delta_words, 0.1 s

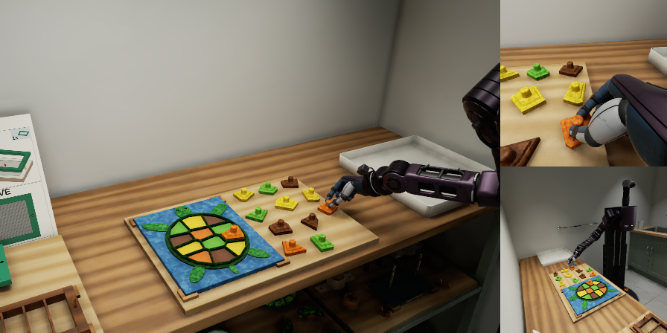R 240 636 1084, -66 75 -8, -12 0 99, 6, tips 13 25 104, 13 50 105, 5 37 62, -8 33 55, -18 33 49. Base. Camera 679, 2 45 89, 100 -4 0

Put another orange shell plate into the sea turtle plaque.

R left 1 up 6 close 6t500506498i501494498m500500497r500500499l500500498 B500500500
